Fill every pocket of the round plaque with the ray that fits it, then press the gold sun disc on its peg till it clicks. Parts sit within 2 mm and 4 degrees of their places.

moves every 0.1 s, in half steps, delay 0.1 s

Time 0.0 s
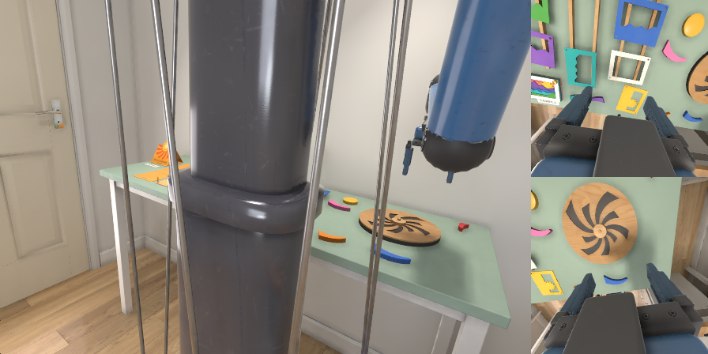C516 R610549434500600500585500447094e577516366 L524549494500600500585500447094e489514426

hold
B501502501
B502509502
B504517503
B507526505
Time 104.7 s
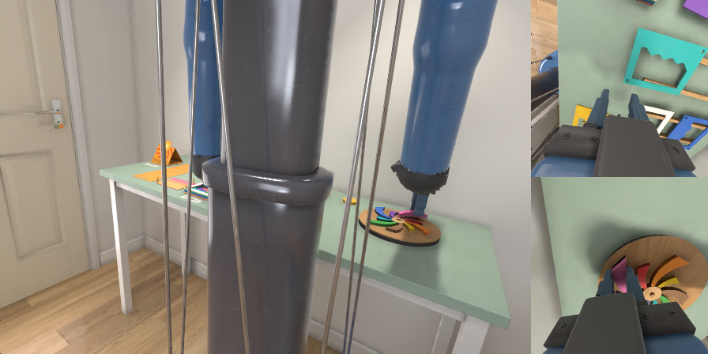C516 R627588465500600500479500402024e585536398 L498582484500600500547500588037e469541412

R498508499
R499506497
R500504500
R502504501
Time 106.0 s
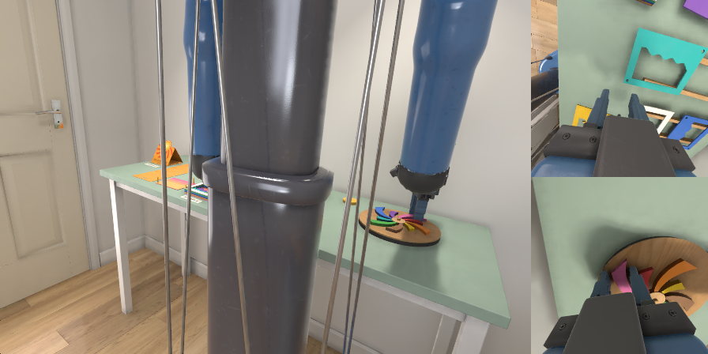C516 R628592466500600500479500402039e585536398 L498582484500600500547500588037e469541412

hold
R499494497
R498482499
R500472500
R500466500
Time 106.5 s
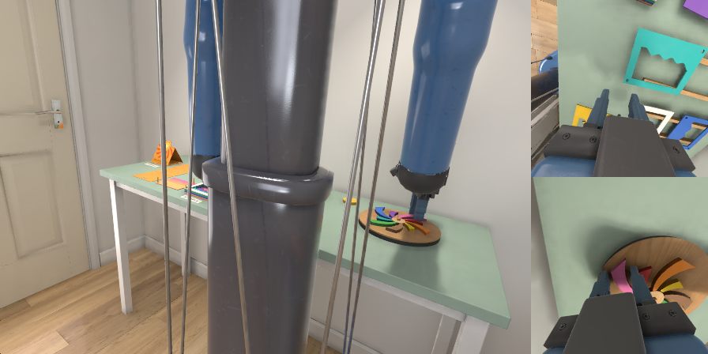C516 R627589466500600500479500402039e585536398 L498582484500600500547500588037e469541412

R500474500
R500488500
hold
hold
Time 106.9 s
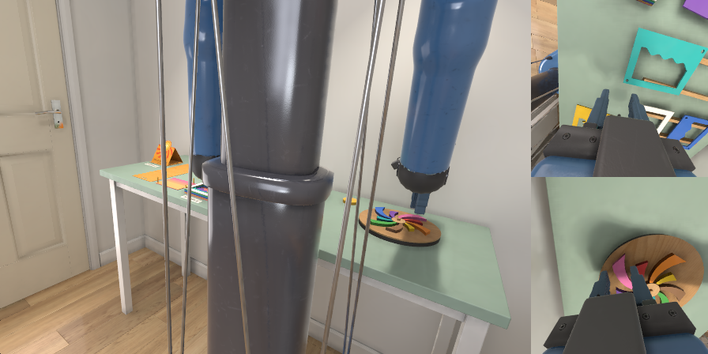C516 R627585465500600500479500402039e585536398 L498582484500600500547500588037e469541412

R485494514500500500530
R468490530
R450492545
R436496557
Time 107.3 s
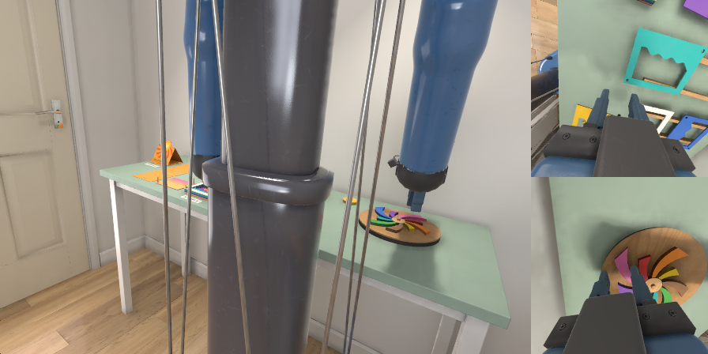C516 R623584470501600500479500402053e584535401 L498582484500600500547500588037e469541412

R423500570499502502500
R417500579
R414500582
R412498579
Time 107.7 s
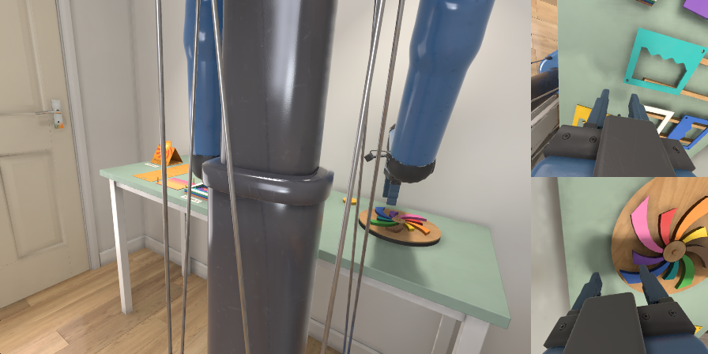C516 R608584484500600499478500402069e582533409 L498582484500600500547500588037e469541412

R421498572502502501500
R432500563
R448510546
R465518533
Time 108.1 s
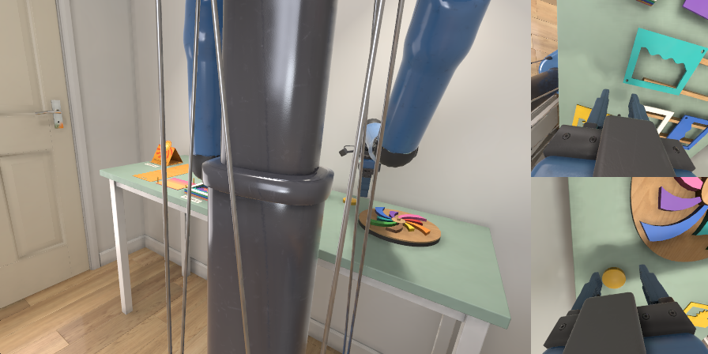C516 R591584500500600500478500403069e578527421 L498582484500600500547500588037e469541412

R479522519
R491518510
R497510503
R500502500500500500500
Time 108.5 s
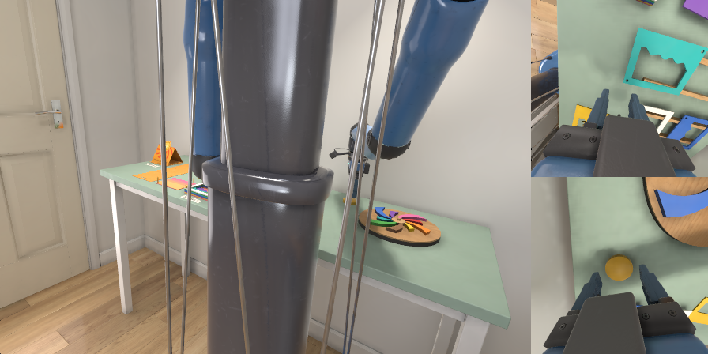C516 R585588505500600500477500403069e576524426 L498582484500600500547500588037e469541412

hold
R500500500
R500502500
R500516500
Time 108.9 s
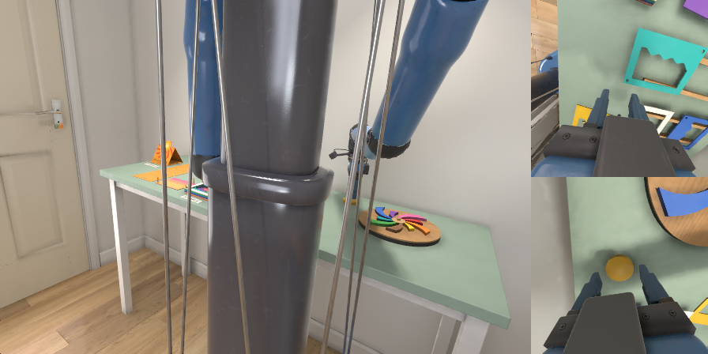C516 R585589505500600500477500403069e576523426 L498582484500600500547500589037e469541412

R501530498
R501530498
R500522500
R500510500
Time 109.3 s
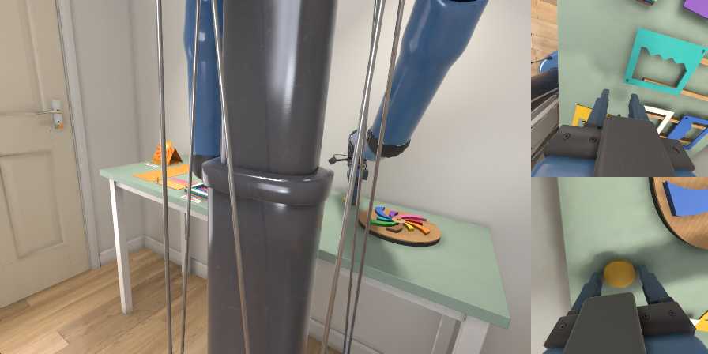C516 R585594505500600500477500403069e576523427 L498582484500600500547500588037e469541412

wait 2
R500500500500500500460
R500500500500500500460
R500498500500500500460
hold
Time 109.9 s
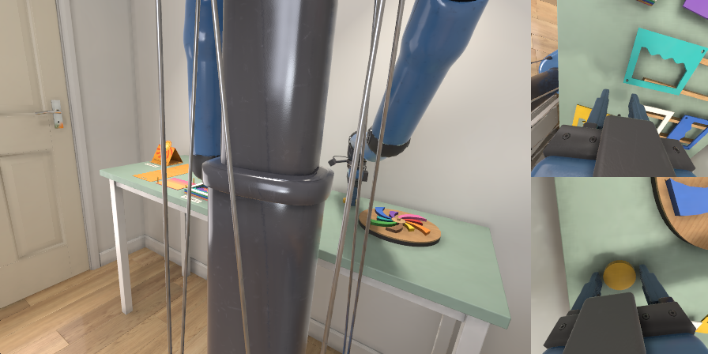C516 R585595505500600500477500403069e576523427 L498582484500600500547500588037e469541412

R500500500500500500460
R500500500500500500460
R500500500500500500490
R500500500500500500490
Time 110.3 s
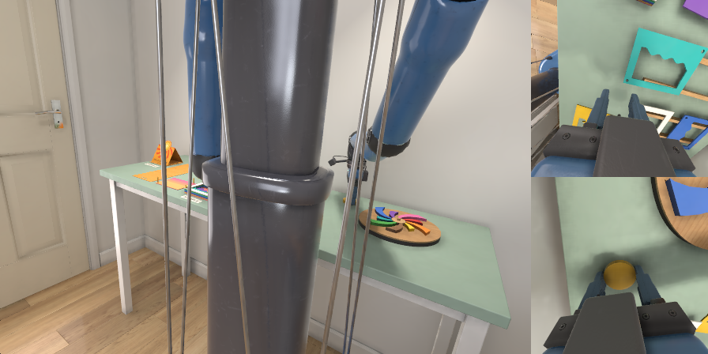C516 R585595505500600500477500403054e576523427 L498582484500600500547500588037e469541412

R500500500500500500490
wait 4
R500486500
R501470498
R504460489
R510456476
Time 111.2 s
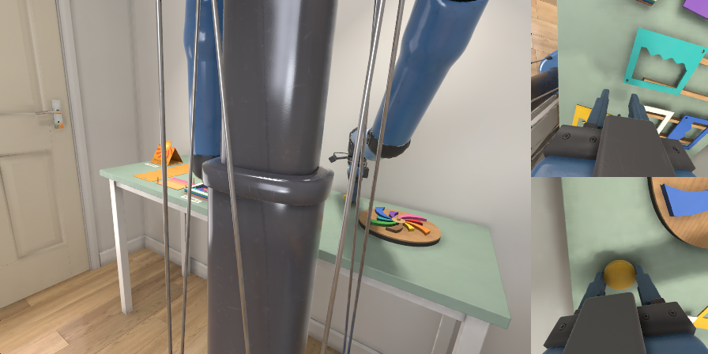C516 R586591505500600500477500403054e576523426 L498582484500600500547500588037e469541412

R523458453
R535468427500502500500
R544482405
R550494394
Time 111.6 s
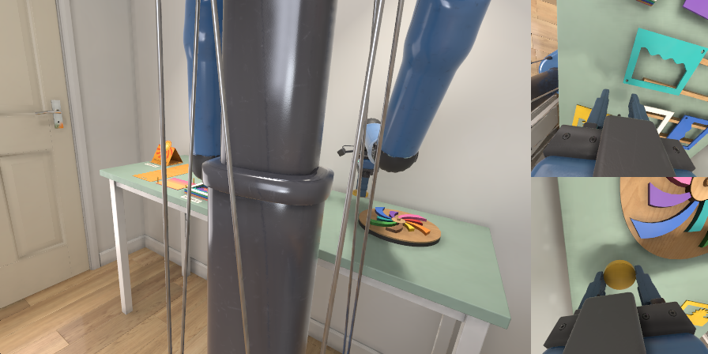C516 R591583493500600501477501403054e577530416 L498582484500600500547500588037e469541412

R552500388498502499500
R551502390
R546502399
R540502412
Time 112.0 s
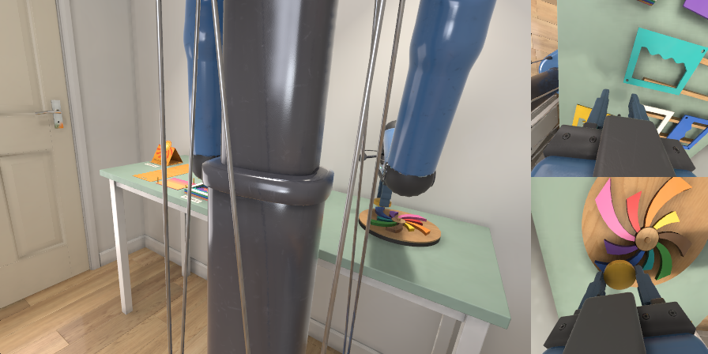C516 R602582469500600501476500403054e577537396 L498582484500600500547500588037e469541412

R531500434498502499500
R523502455
R513508473
R506514487
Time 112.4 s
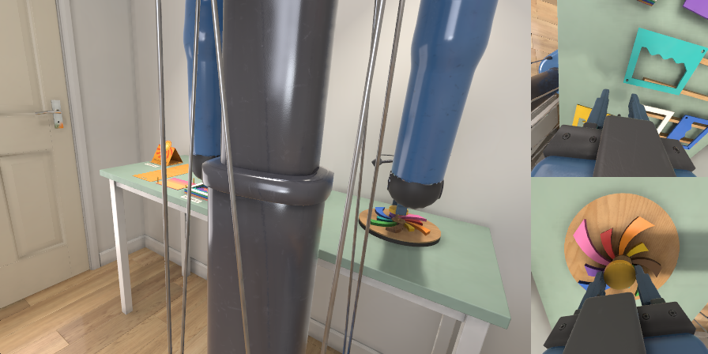C516 R608583456500600500475500403054e575540385 L498582484500600500547500589037e469541412

hold
R501502498
hold
hold
R499508497
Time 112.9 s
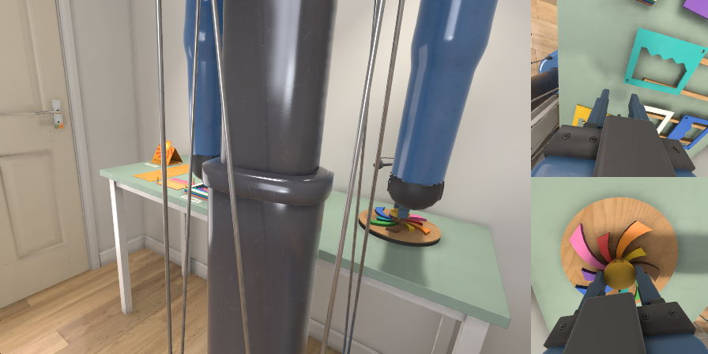C516 R609584455500600500475500403054e575540384 L498582484500600500547500588037e469541412

R499514497
R501514498
R500510500
R500508500
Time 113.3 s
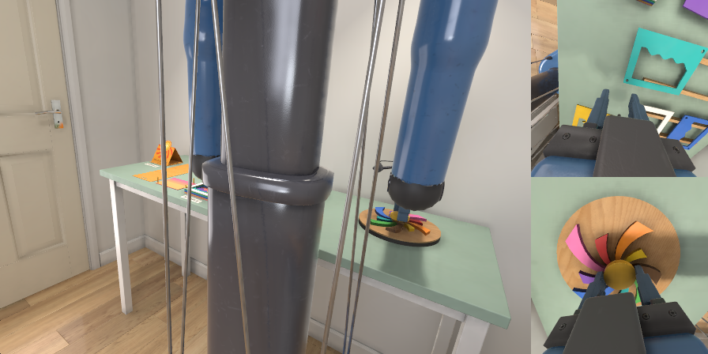C516 R609587454500600500475500403054e574540383 L498582484500600500547500588037e469541412

R500508500
R500510500
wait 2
R499508502
R501506503
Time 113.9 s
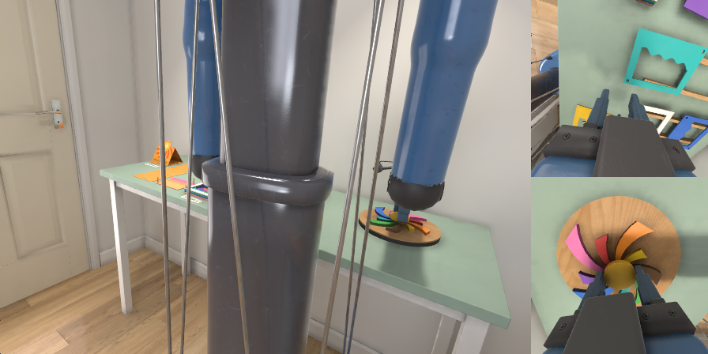C516 R609587454500600500475500403054e574540383 L498582484500600500547500588037e469541412

hold
R499506502
hold
R498498499
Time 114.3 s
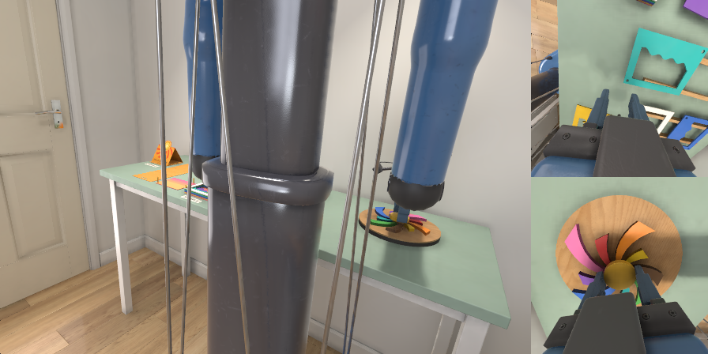C516 R608588455500600500475500403054e574540383 L498582484500600500547500589037e469541412

R499498497
R501498498
hold
R502500501
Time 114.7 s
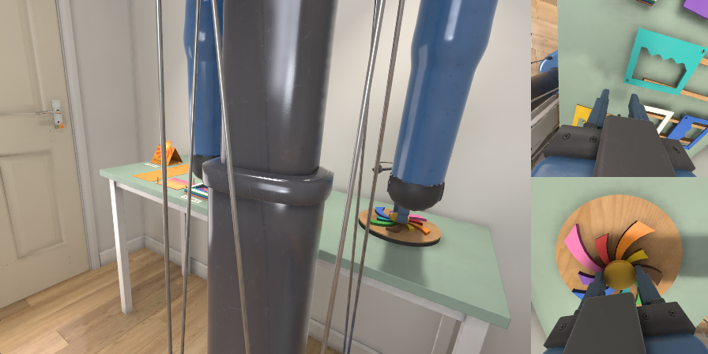C516 R608588454500600500475500403054e574540383 L498582484500600500547500589037e469541412

R502502501
R500502500
R500502500
hold
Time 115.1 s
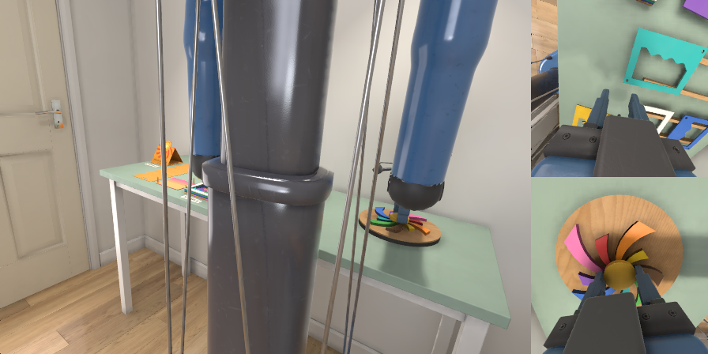C516 R609588455500600500475500403054e574540383 L498582484500600500547500588037e469541412

hold
hold
R500504500
R500510500
R500514500
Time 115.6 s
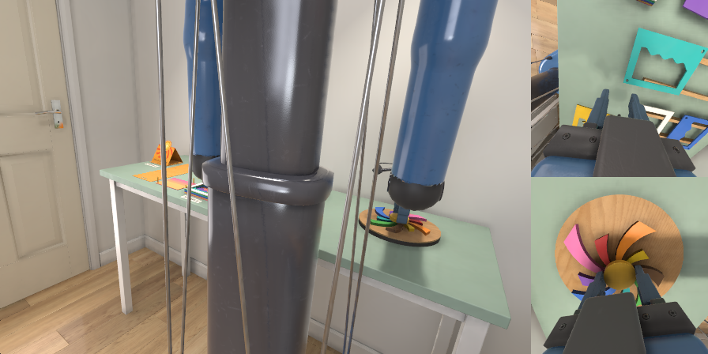C516 R609588455500600500475500403054e574540383 L498582484500600500547500588037e469541412

R500516500
R500518500
R501520498
hold
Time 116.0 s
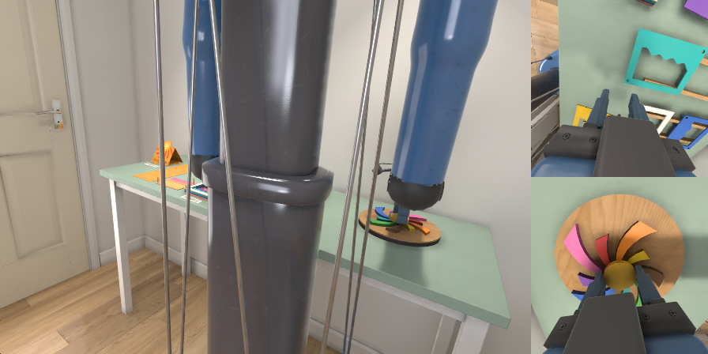C516 R609589455500600500475500403055e575540383 L497582484500600500547500588037e469541412

R501514498
R501508498
R500504500
R500502500
hold
